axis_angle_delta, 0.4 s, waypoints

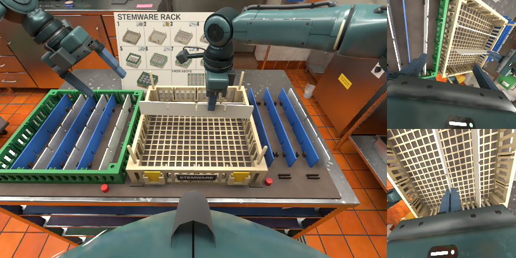R 520 -51 146, 0 4 -100, 100 -1 0, 2. L 525 230 218, 0 -50 -86, 0 -86 50, 110. Base. Head 0 48. Camera 108 0 504, 67 0 -74, 0 -100 0

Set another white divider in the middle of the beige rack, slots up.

right position: 0.0 -0.1 -0.9; rotation: -0.95 -0.17 -0.26 1.1; gripper: 0.0
left position: 0.0 -0.1 0.0; rotation: 0.41 -0.74 0.53 0.5
base: 0.0 0.0 0.0
head: 0.1 -0.1
